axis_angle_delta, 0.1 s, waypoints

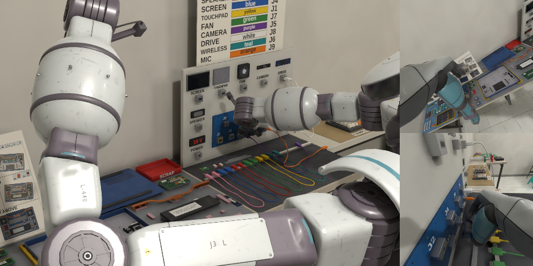R 1034 -432 70, 58 -8 -81, -12 -99 1, 0, tips 23 43 133, 27 70 136, 9 56 78. L 608 461 482, 0 0 -100, -100 0 0, 119, tips 21 14 152, 30 -130 154, 6 -130 154. Base. Camera -397 959 887, 72 -58 -38, -63 -78 1

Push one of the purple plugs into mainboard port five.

right position: 0.1 -0.1 -0.2; rotation: 0.01 0.94 -0.34 0.1; thumb: 0.3 1.3 -0.6; index: 0.2 -1.3 -0.8; middle: 0.0 -0.1 0.1
left position: 0.1 0.0 0.0
base: 0.0 0.0 0.0
